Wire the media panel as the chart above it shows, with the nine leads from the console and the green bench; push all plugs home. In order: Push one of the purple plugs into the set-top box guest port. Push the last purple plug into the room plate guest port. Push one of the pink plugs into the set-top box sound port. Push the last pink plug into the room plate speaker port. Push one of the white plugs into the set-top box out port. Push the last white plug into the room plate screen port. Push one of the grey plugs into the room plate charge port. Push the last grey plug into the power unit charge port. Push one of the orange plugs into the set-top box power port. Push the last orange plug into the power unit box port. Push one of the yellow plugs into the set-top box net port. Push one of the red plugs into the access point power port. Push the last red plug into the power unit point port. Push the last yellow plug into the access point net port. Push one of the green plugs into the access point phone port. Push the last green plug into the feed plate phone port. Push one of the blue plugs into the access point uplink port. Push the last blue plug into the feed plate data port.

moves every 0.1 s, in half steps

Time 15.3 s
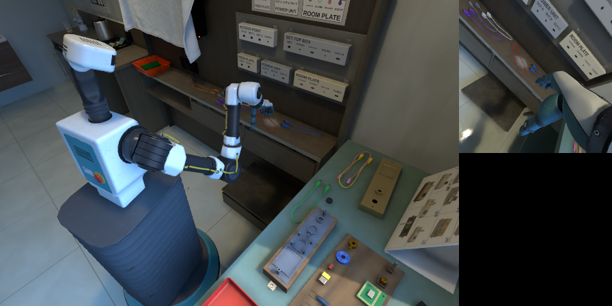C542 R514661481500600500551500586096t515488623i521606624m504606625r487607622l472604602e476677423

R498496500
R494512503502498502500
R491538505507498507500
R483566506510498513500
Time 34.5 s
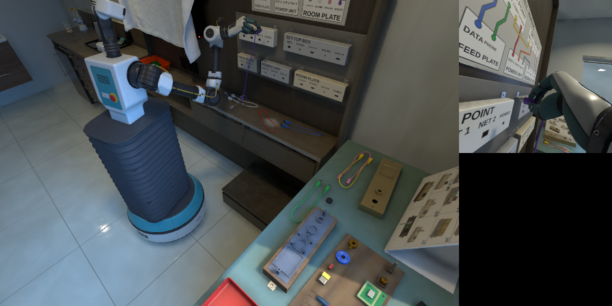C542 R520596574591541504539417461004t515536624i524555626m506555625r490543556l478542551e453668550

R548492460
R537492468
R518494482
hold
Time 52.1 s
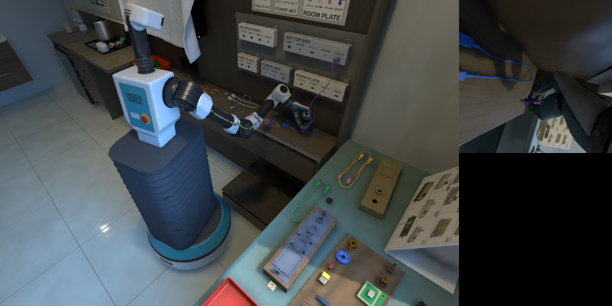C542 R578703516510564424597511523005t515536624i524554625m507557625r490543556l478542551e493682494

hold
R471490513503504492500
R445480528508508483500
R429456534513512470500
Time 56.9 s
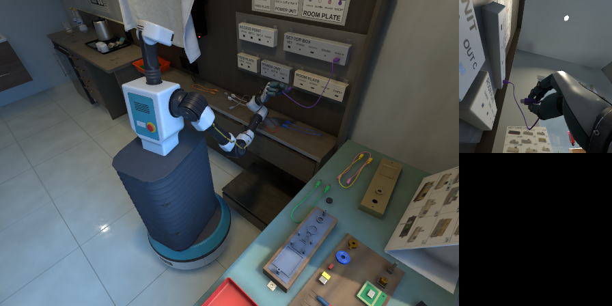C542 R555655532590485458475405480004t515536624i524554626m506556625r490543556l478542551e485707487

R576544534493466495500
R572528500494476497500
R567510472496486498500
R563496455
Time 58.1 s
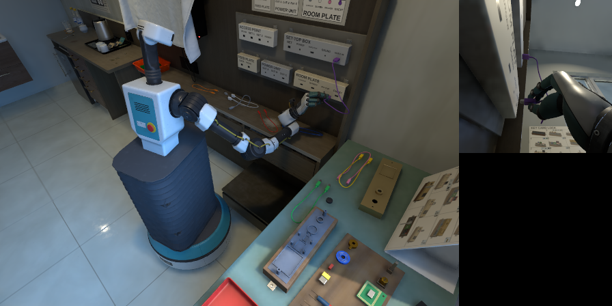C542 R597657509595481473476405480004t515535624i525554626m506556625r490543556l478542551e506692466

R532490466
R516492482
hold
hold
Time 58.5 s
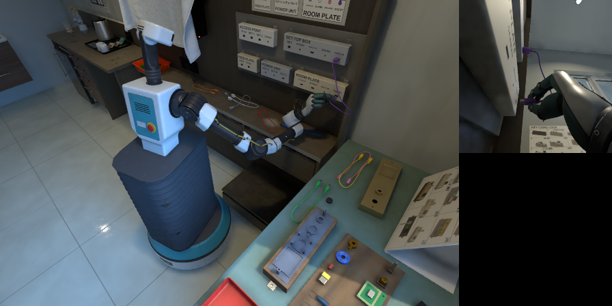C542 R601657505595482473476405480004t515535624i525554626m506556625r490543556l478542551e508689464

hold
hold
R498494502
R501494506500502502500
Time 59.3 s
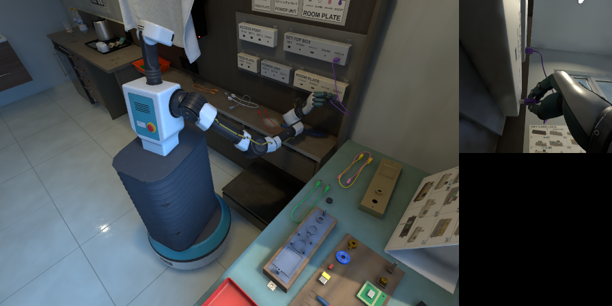C542 R602656507594483472477405480004t515535624i525554626m506556625r490543556l478542551e508689467

R500496504
R500496504
R500496504
R500496504t503518494i497491496m499492496
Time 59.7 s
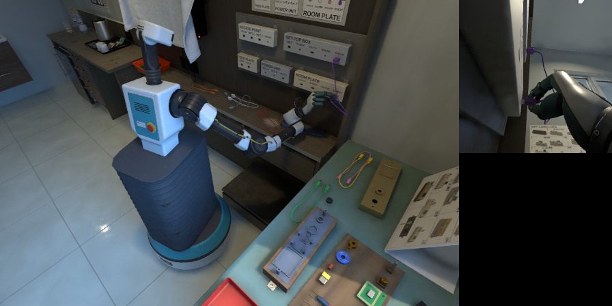C542 R603656508594483471477405480004t515536624i525553626m506556625r490543556l478542551e508689469

Rt503520492i497490495m499491495
Rt504523491i497489495m500490495
R500496500t504524490i497488495m500490495
hold
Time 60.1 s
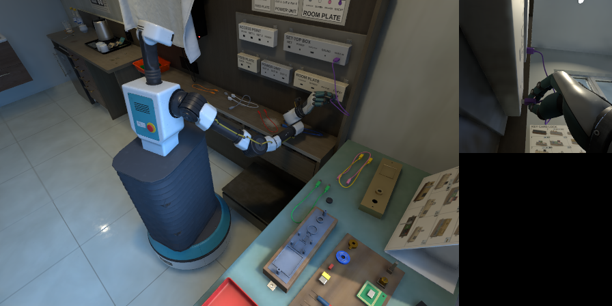C542 R603656508594483471477405480004t515536624i524553625m506556625r490543556l478542551e508689469

Rt504523491
hold
hold
R502496504t505533484i495483492m499485492l500499500
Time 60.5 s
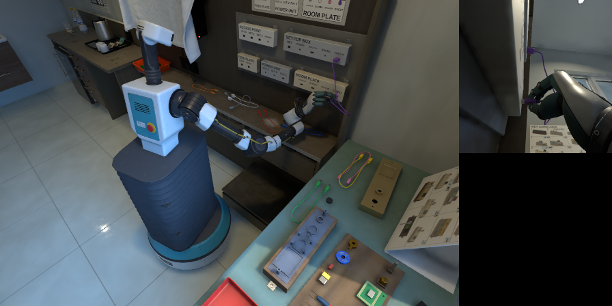C542 R603656508594483471477405480004t515536624i524553626m506556625r490543556l478542551e508689469

R505498507t506537481i495481491m499482491
R509500509t507537480m499482490
R512502513t506537480
R512502513i496480490
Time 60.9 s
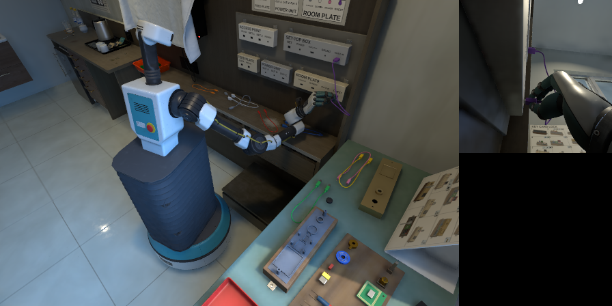C542 R604657509594483471476405480003t513538624i522554626m503556625r490543556l478541551e508689471

R512502513
hold
R507502507500498502500
hold
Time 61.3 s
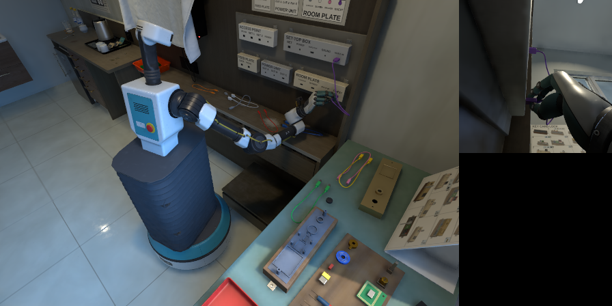C542 R605657509594483471476405480002t513538623i525554626m503556625r490543556l478541551e509689473

hold
R500500502500500500500t506531484i494483492m502483491r500500501l501500501
R498496500t504514494i497496497m502494496r500499502l501498502
R496496498t503493500i500510499m503508499r500499505l501499504
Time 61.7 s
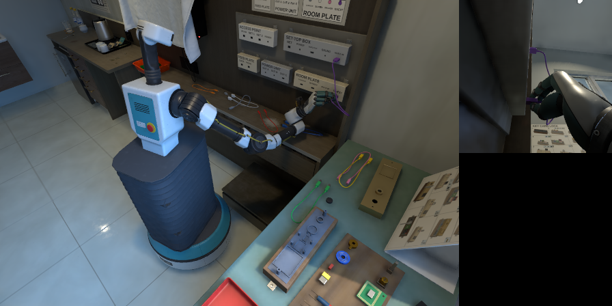C542 R605657510594483471476405479004t512538623i522556626m503558625r490542557l478540552e509689473

R494494499t503485501i502513499m504514500r500498505l500499505
R483496506t502482502i501515500m502514501l500499504
R469498512t500488501i501509500m502509501r500500502l500500502
R452500522t500497500i501503500m501502500r500500502l501500502
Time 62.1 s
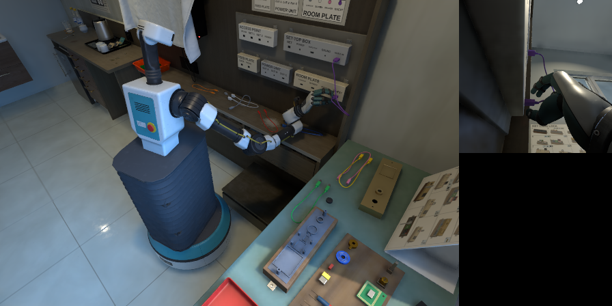C542 R601657512594483471477405479035t515522624i524571625m506572625r490541562l478540557e508690472

R439500531r500500502
R427500547r500500502l500500502
R422498555r500500502
R418496560l500500501
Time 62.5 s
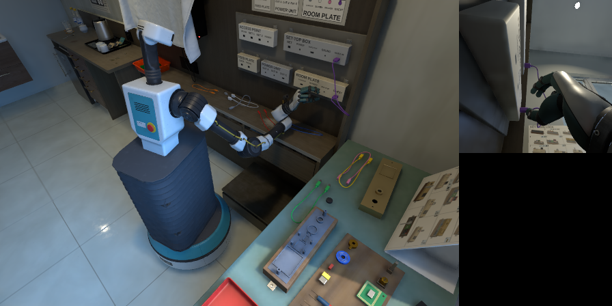C542 R586658521594483471477405479033t515523624i524571625m506571625r490541565l478540559e502696474

R418494554502502502500r500499501
R419480535505500511500r500499501
R423462515507498523500
R429442496510492537500
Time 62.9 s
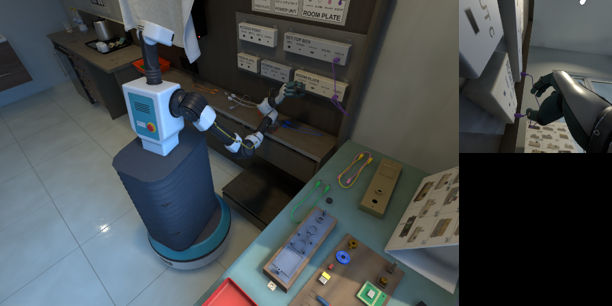C542 R572655528595492471485404476033t515523624i524571625m506571625r490540566l478540559e494702479

R442424484511484547500
R462408488510478551500
R483398494508476551500
R500398496506478554500
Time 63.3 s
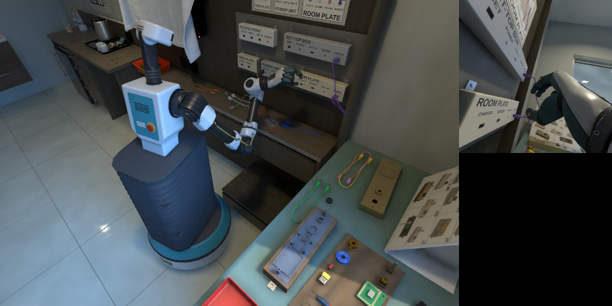C542 R565637526594533487528409470033t515523624i524571625m506571625r490540566l478540559e494702484

R507406495504482554500
R506426495499486548500
R501448494496488539500
R497470494497494523500
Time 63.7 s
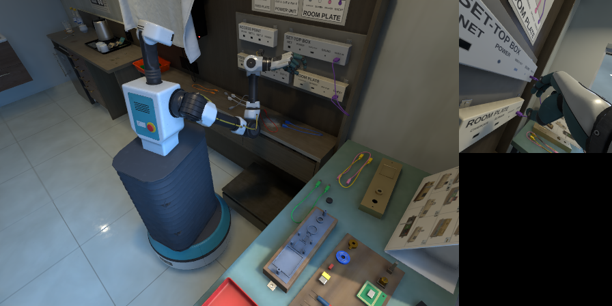C542 R566625526580560496558422475033t515523624i524571625m506571625r490540566l478540559e503688502

R498486496497498508500
hold
hold
R496496498
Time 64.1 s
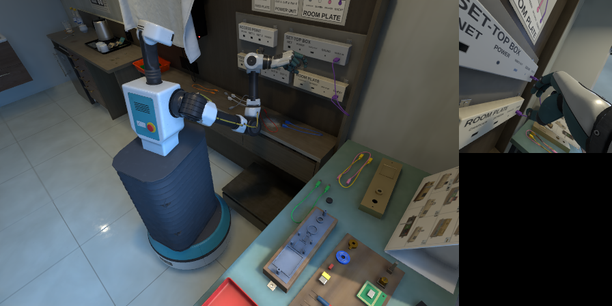C542 R566625526578562495559423476033t515523624i524571625m506571625r490540566l478540559e504686503

Rt500499501i500502501m500499500
Rt500492502i498510503m499491496
Rt500480502i496522502m499479480
Rt500471499i495528499m500474461
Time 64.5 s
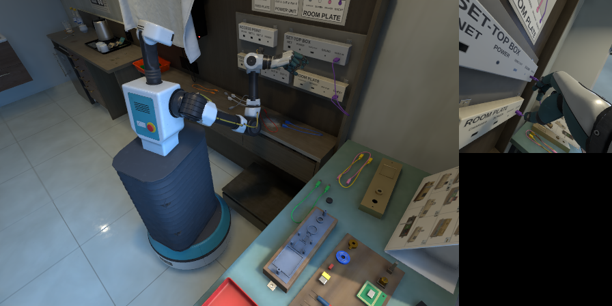C542 R566625525579562495559423476042t515514626i522583628m506560618r490540566l478540559e504686503

Rt500474497i494523496m500483461
Rm501494472
Rt500493498i496505498m501500488
Rm500500495
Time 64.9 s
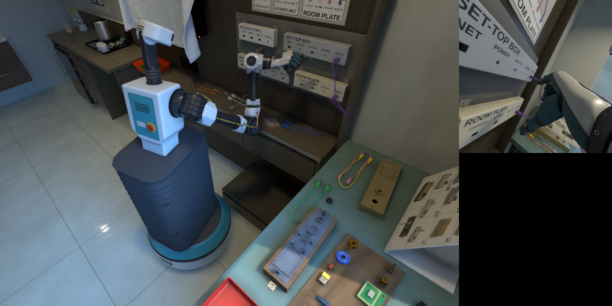C542 R566625525579562495559423475071t515489623i516605624m506543576r490540566l478540559e504686503

hold
R496492498m500500499
R496480496502500500500e500484496
R496464496e495468493
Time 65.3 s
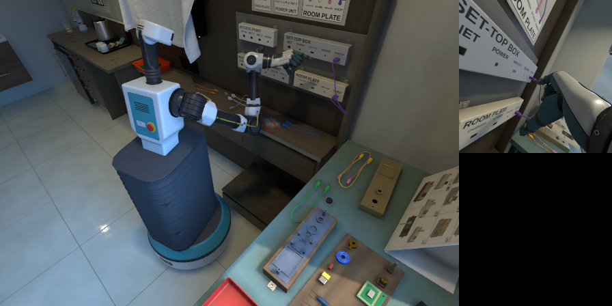C542 R566623525579562496559423475072t515488623i515606624m506543574r490540566l478540559e504685504

R496448496e491452493
R496442496e492446497
R496444498e492448497
R496448500e491450495
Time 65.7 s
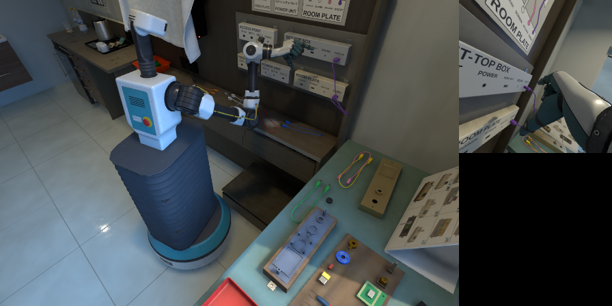C542 R565612525579562496559423475072t515488623i515606624m506543574r490540566l478540559e502675504

R498452502e491454491
R498452500e491454491
R498454500e493456491
R496458500e493458491
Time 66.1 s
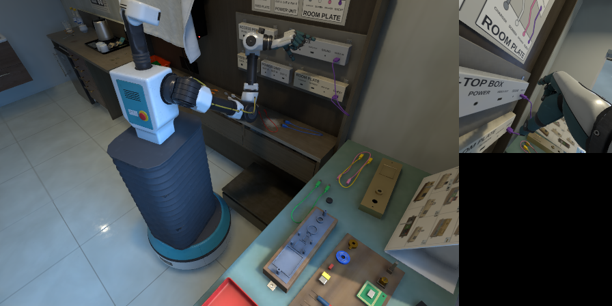C542 R565602525579562496559423475072t515488623i515606624m506543574r490540566l478540559e500665503

R496458500e493458491
R498456500e493456491
R498456500e495456491
R498462502e493460489
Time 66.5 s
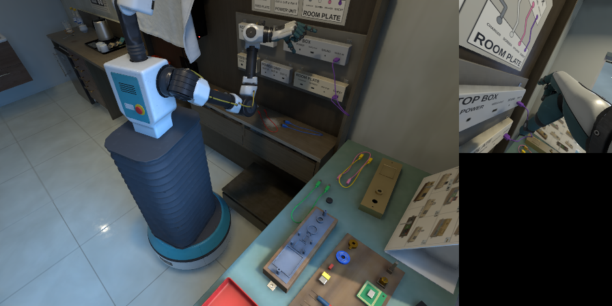C542 R566595525579562496559423475072t515488623i515606624m506543574r490540566l478540559e498656503

R496474502e492470485
hold
R498498500
R498500500498500500500
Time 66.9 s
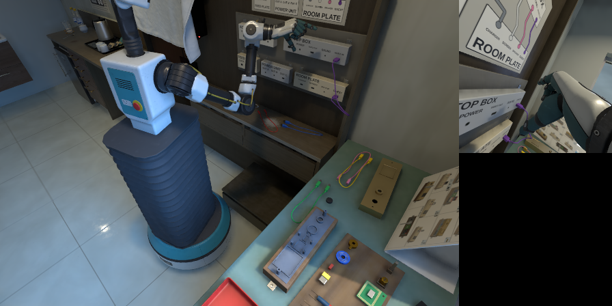C542 R566593525578562496559423475072t515488623i515606624m506543574r490540566l478540559e497652501

hold
hold
hold
B499498500
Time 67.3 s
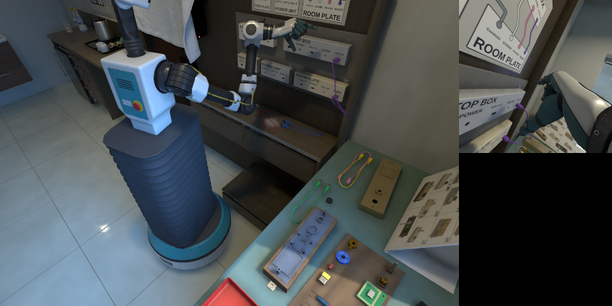C542 R566593525578562495559423475072t515488623i515606624m506543574r490540566l478540559e497652501

B498494500
B497487500
B495480500
B493474500
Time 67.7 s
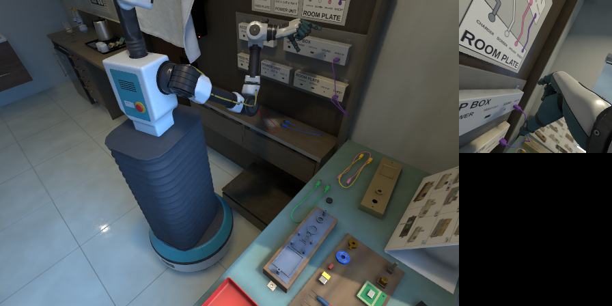C542 R569592522579562495559423476072t515488623i515606624m506543574r490540566l478540559e501652497

B491469499
B490465499
R496494498 B490462500
B489458500
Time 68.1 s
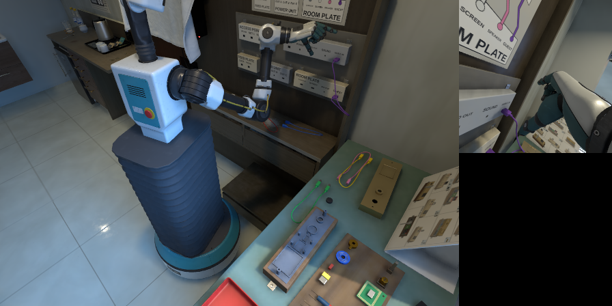C542 R581593511579562495559423475072t515488623i515606624m506543574r490540566l478540559e512652486

B488456500
B487454499
B487454499
B488455500
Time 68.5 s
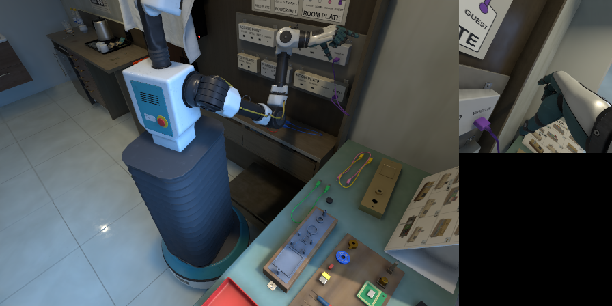C542 R598593494578562495559423475072t515488623i515606624m506543574r490540566l478540559e527652472

B489457500
B489460499
B490464499
B491468500
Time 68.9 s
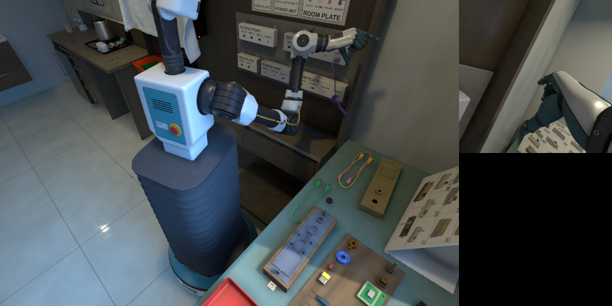C542 R609593483578562495559423475072t515488623i515606624m506543574r490540566l478540559e540652460

B493473500
B494478500
B496484500
B498491500
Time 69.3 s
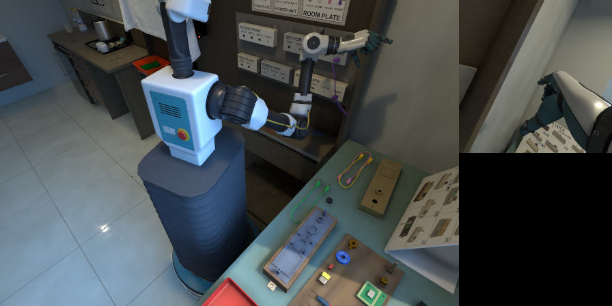C542 R616593476578562495559423475072t515488623i515606624m506543574r490540566l478540559e547652453

hold
hold
hold
hold
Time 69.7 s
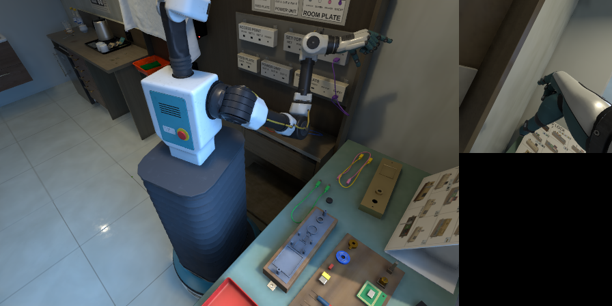C542 R616592476579562495559423475072t515488623i515606624m506543574r490540566l478540559e548652453

hold
R510492499499488512500t500509502i500491502
R521488504499476522500t500512502i500488502
R529488507494466533500t500513501i500487501
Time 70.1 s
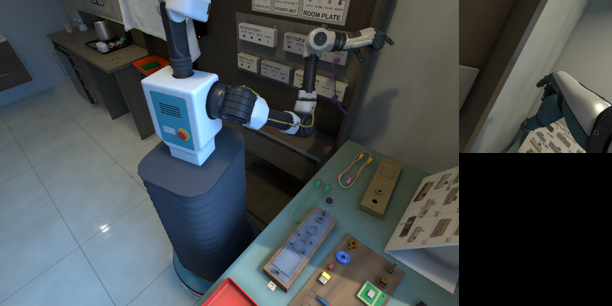C542 R620592477572570502569430483057t515497625i515595626m506543574r490540566l478540559e551649451

R533496510486458538500t500510498i500489494
R534508512480456538500t500509492i500489488
R532520512474456537500t500511485i501488483
R527532511470456538500t501510484i502490488
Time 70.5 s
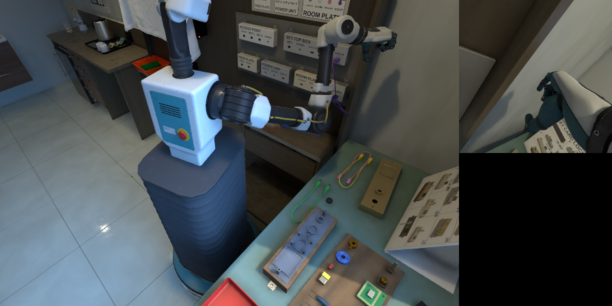C542 R626595479551585509585448511037t515510617i515581614m506543574r490540566l478540559e562638444

R525540507468454536500t501511489i501490494
R522550501470454534500t500504497i499500500
R522560496472454533500t500510497i501493497m500500498r500500498l501500499
R519570488472454535500t500504499i500498499m500501500r500500501l501500500
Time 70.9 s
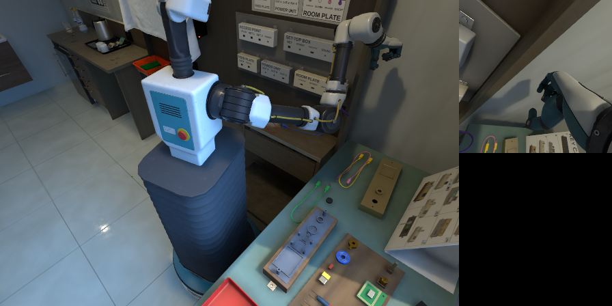C542 R631608479524597499583480551020t516522607i517571607m506544573r490540565l479540559e567631435

R516578484474452535500t501503499m500500501r500500501
R512586479478452537500t501503499i501495499m500500499r500500499
R507592473482450536500t501500500i500500501m500499500r500501500
R500598466486450536500t500504499i501495499m500500499r500500499l500500499
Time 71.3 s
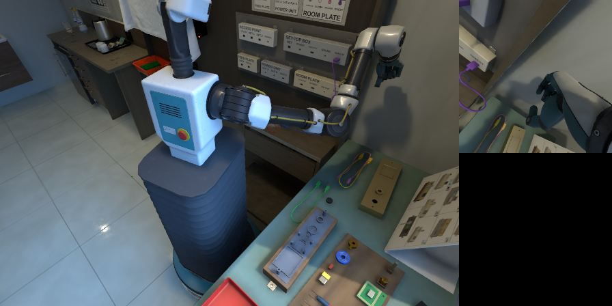C542 R633625475503599489565506575016t517525606i517568606m506544573r490540565l479540559e570628426

R495604458490448535500t500498501i500503501m500500501r500500501l500499500
R488610451494448535500
R484610445500450534500i499503501l500500501
R477612440504452534500
